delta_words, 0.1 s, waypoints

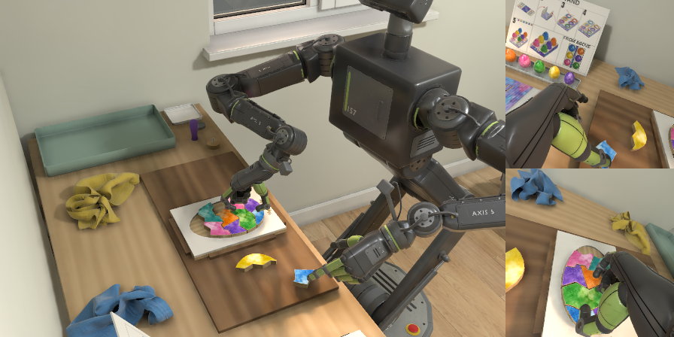R -14 892 1062, -2 99 -14, -100 -2 -3, 31, tips 16 15 107, 16 78 107, 6 44 74, -10 40 66, -21 39 59. L 155 824 823, -65 63 42, 53 -1 85, 65, tips 15 8 124, 15 -102 125, 6 -43 74, -10 -40 66, -22 -39 59. Base. Camera 953, 0 58 81, 100 0 0

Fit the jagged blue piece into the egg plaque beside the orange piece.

R left 9 up 70 near 5 tipaway 1 close 1t500500500i500500500m500500499r500500499l499501499 L left 6 down 10 away 6 tipnear 4 ccw 4 tipright 6 close 19t500486495i500512499m500500500r500500500l500500500 B500500500
